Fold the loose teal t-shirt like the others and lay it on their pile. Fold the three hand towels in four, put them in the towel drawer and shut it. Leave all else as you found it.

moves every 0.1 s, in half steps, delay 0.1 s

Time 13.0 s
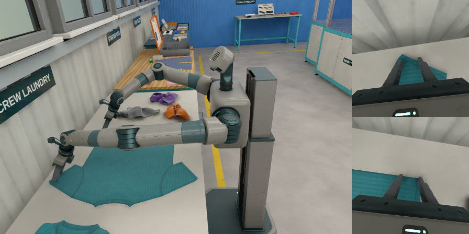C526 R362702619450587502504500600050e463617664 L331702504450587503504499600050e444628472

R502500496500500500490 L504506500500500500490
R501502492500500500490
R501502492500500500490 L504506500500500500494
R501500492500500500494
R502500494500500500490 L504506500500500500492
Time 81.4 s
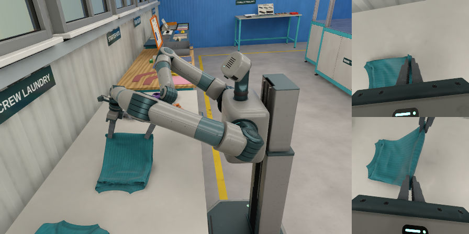C526 R448663534449586497501504600008e481581617 L398664542467594505505497600008e464590466

R488416527496506502500 L487416545510510501500e506492532
R486422529496510502500 L487422545508514499500e505498536
R484426533496512504500 L485426545508518499500e503502542
R481430536496512504500 L483432547508518499500
R481436538496512504500 L484436549508518499500
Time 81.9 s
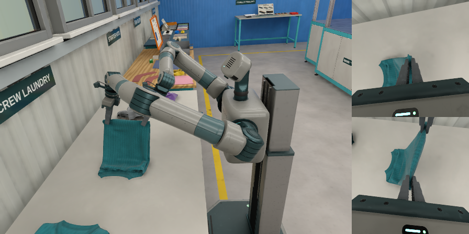C526 R445648541447585498507507600008e489576625 L395648552469594513515491598008e465588473

R481440540496512504500 L481442547506516502500
R481444540496512504500 L483446547506516502500
R481450538496510502500 L483450545506514502500
R481454538496510502500 L483454545506514502500
R481456536496510502500 L483458543506514500500
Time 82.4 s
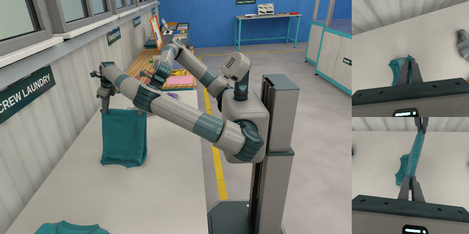C526 R440637549446584499514510599008e494575632 L391637562471593521525487596008e467591485

R483460535496510502500 L485462539504512500500
R490472523498506502500 L490472527
R495484512 L497484514502504502500
hold
hold
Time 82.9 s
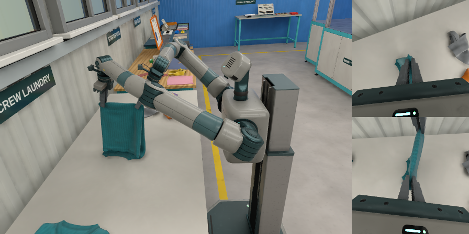C526 R438632554445583500518512598008e497575635 L389633567472593524530485594008e470593497

hold
hold
hold
hold
R504496498 L506500498
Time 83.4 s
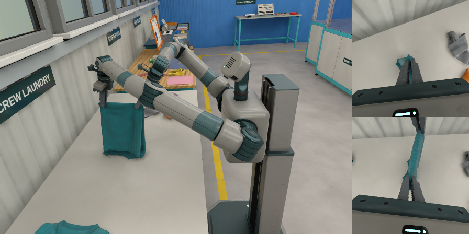C526 R438632554445583500518512598008e497575635 L389633567472593524531485594008e470593497

hold
hold
R504498498 L506498496
hold
hold
